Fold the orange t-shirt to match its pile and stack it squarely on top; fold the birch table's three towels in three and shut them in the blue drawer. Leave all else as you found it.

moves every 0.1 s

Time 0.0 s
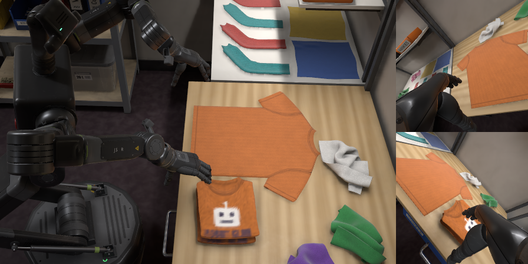C547 R490768453500600500597500526096t515488623i521606624m504606625r487607622l472604602e410682407 L492753546500600500403500474096t515512623i521394624m504394625r487393622l472396602e438718612

R499499501 L499499501
B504500500
B514500500
B528500500
B540500500
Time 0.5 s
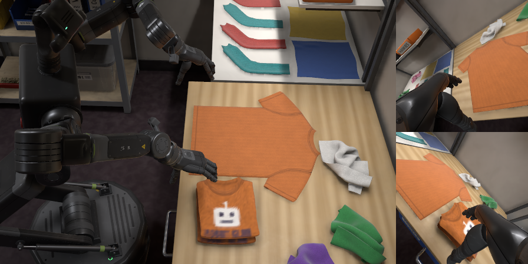C547 R496767455500600500597500526096t515488623i521606624m504606625r487607622l472604602e415682408 L498753548500600500403500474096t515512623i521394624m504394625r487393622l472396602e444718614

B549500500
B554500500
B556500500
B553500500
B545500500
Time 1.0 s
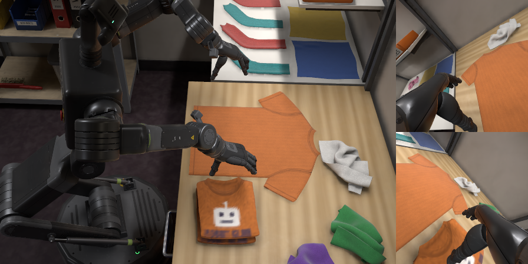C547 R526768463499600500597501526096t515488623i521606624m504606625r487607622l472604602e443682416 L528754555499600500403499474096t515512623i521394624m504394625r487393622l472396602e471718621

B535500500
B523500500
hold
hold
hold
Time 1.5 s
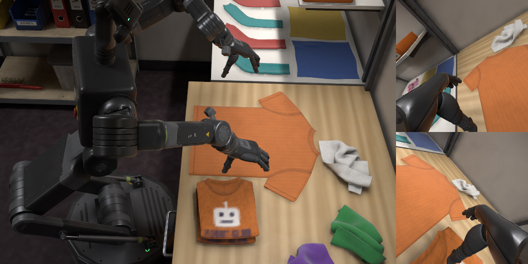C547 R532768465500600500597500526096t515488623i521606624m504606625r487607622l472604602e452682418 L534753557500600500403500474096t515512623i521394624m504394625r487393622l472396602e482718624

hold
hold
hold
hold
hold
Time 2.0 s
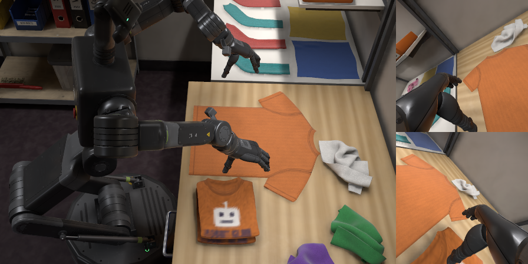C547 R533768465499600500597500526096t515488623i521606624m504606625r487607622l472604602e453682418 L535754557500600500403500474096t515512623i521394624m504394625r487393622l472396602e482718624

hold
hold
hold
hold
Re500513488
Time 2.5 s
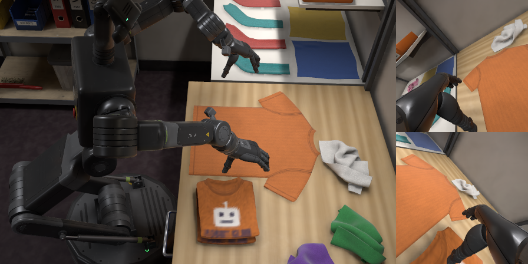C547 R533768465500600500597500526096t515488623i521606624m504606625r487607622l472604602e453682418 L535753557500600500403500474096t515512623i521394624m504394625r487393622l472396602e482718624

Re500526477
Re501535472
Re503537474
Re504538477
Re505539479
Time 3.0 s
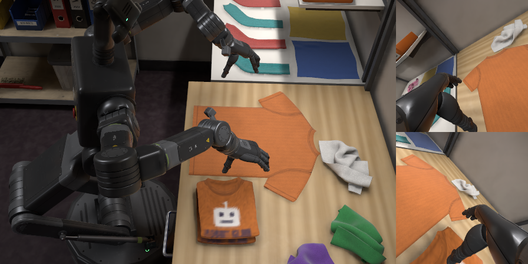C547 R533768465500600501597500526096t515488623i521606624m504606625r487607622l472604602e454698406 L535753557500600500403500474096t515512623i521394624m504394625r487393622l472396602e481718624

Re506540482
Re507541484
Re507540487
Re508538490
Re508534493
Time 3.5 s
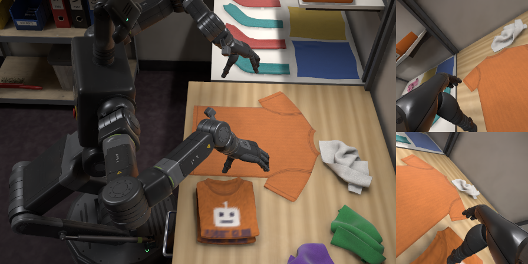C547 R533768465500600501597500526096t515488623i521606624m504606625r487607622l472604602e457718399 L535753557500600500403500474096t515512623i521394624m504394625r487393622l472396602e482718624

R498499501e507530495
Re506525497
R499499501t500502501i500498501m500498500r500498500l500499501e505518498 Lt500498501i500502501m500502500r500502500l500501501
R500499503500499500500t500507501i500493501m500492500r500492500l500495503e507515500 L497499501500502500500t500493501i500507501m500508500r500508500l500505503
R502499506500498500500t500511501i500489501m500488500r500488500l500492504e510514501 L495501501500505500500t500489501i500511501m500512500r500512500l500508504
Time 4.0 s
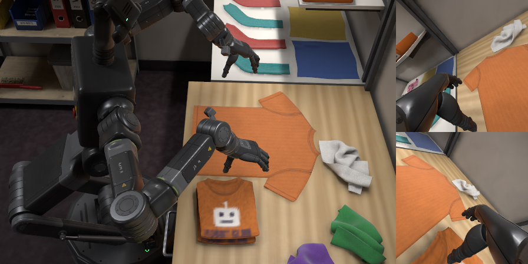C547 R533768465500600501596500526093t515493624i521600626m504601625r488601622l472601604e460730397 L535753557500600500403500476092t515507624i521400626m504399625r488399622l472399604e481718624

R504499511500497500500t500512500i500487500m500488500r500488500l501492504 L493502501500508500500t500488500i500513500m500512500r500512500l500508504
R505499515499496500500t500512500i500489500m500488500r500488500l501492504 L492503501500510500500t500488500i500511500m500512500r500512500l501508504
R507499518500495500500t500512500i500489500m500488500r500488500l500492503 L490504501500513500500t500488500i500511500m500512500r500512500l501507503
R508498520500495500500t500514500i500488500m500488500r500488500l500491502 L488505500500515500500t500486500i500512500m500512500r500512500l501511502
R509498522500495500500t500513500i500488500m500488500r500488500l500488501 L488505501499515500500t500487500i500512500m500512500r500512500l500512501
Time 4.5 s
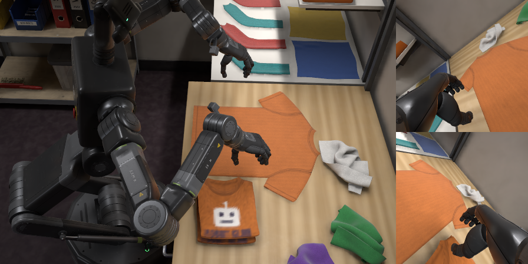C547 R537768473499600501594500534053t515513624i521581625m504582625r488581622l472587609e472743401 L530756557500600501400500497053t515487624i521419625m504419625r488418622l473414610e479721629

R509499523499495500500t500511500i500490500m500489500r500490500l500488500 L488505501499515500500t500489500i500511500m500512500r500512500l499511500
R509500524499494500500t500508499i500496499m500497499r500495500 L488506501500515500500t500498500i500502500m500501500r500506500l499507500
R509499524500494499500t500498500i500498500m500499500l500500499 L488506501500515500500t501484497i500509498m500504499r500504500l500506500
R509499525500494499500t500501500i500498500m500498500r500498500l500498500 L488507500500515500500t500499500i500503500m500503500l500502500
R509499526500494500500t501512498i500492499m500495499 L488507501500515500500t500498500i500502500m500502500l500502500
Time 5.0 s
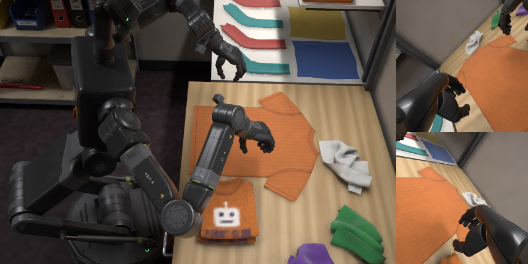C547 R542768485500600500590500543038t515520624i521573625m504574625r488574622l472577609e488756411 L525759557500600501403500523031t516475624i521430625m504428625r488428622l472425610e475726636

R510499527500495500500t500501500i500499500m500499500 L488508501500515500500t501485496i500509498m500506499
R510499526500495500500t500507499i500496500m500498500 L489507501499515500500t500502500i500499500m500501500e491508512
R510500527500495499500t499495501i500503501m500501501l500499500 L488507500499515500500t499505501e491507511
R510500528500494499500 L488508501500515500500
R511499529500494499500t500495501i500503500 L488508501500515500500
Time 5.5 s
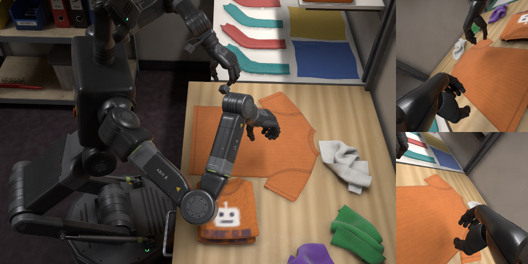C547 R548768499500600500586500551034t515523624i521571626m504572625r488573622l472575609e499761423 L520764557500600501412500548033t515477624i521429625m504429625r488428622l472426610e471731641

R511500529500494500500 L489508501499515500500
R511500529500495500500 L489508501499515500500
R511500529500495500500 L489509501500515500500
R511500530500495499500 L488509500500515500500
R511499531500494499500 L488509500500515500500
